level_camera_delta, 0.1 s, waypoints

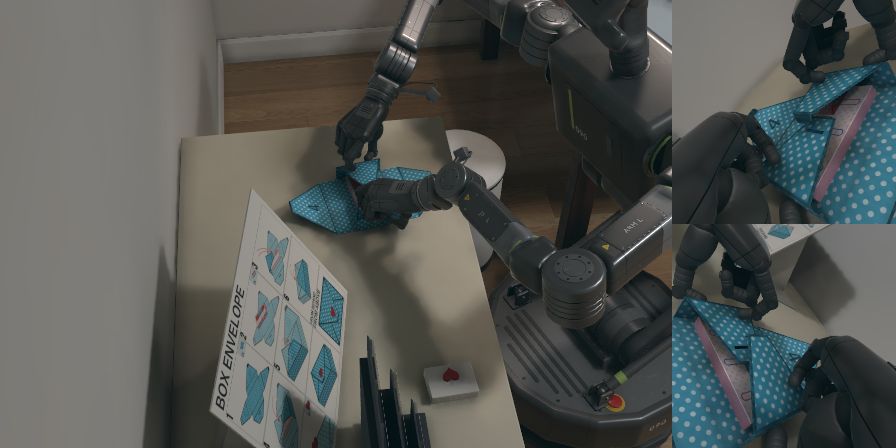R 2 1324 1387, -19 94 -28, -53 -34 -78, 25, tips 16 19 106, 16 75 107, 6 43 74, -9 40 66, -21 39 60. L 37 1333 1257, -29 95 11, 88 31 -36, 22, tips 16 -21 106, 17 -73 107, 7 -44 72, -9 -41 64, -21 -39 57. Camera 1352, -2 73 68, 100 3 0

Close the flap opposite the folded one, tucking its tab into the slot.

R500501500500500500501t500500500i500500500m500500500l500500499 L499501500501500501499t500499500i500500500m500500501r500500500l500500501
